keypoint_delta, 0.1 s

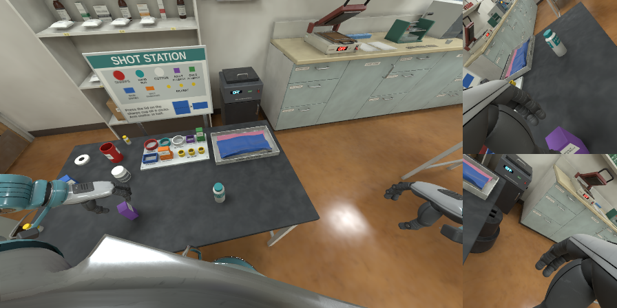R 435 405 139, 0 100 0, 23 0 97, 62, tips 15 8 124, 21 86 125, 4 85 125. L -373 490 187, 0 100 0, -78 0 -63, 49, tips 15 -15 125, 21 -79 126, 4 -79 126. Base. Camera 608, 0 78 63, 100 0 0

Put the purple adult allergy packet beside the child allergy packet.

R500500500498500496500500505t500500500i500500500m500500500 L500507500503500503496500497t500499500i500501500m500501500 B500500500
